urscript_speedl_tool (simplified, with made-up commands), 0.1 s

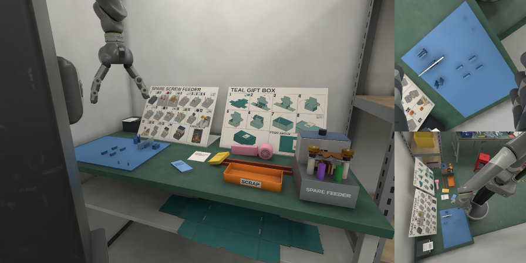R -282 71 753, 0 100 0, -88 0 -47, 152, tips 0 -92 176, 30 90 178, 0 90 178, -30 90 178. Base. Camera 1130, 0 27 96, 100 1 0

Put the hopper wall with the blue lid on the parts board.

speedl(in_tool([0.000, 0.000, 0.000, 0.00, 0.00, 0.00]), a=5)
rq_move(0)
set_thumb([0.000, 0.000, 0.000])
set_index([0.000, 0.000, 0.000])
set_middle([0.000, 0.000, 0.000])
set_ring([0.000, 0.000, 0.000])
set_base([0.000, 0.000, -0.62])
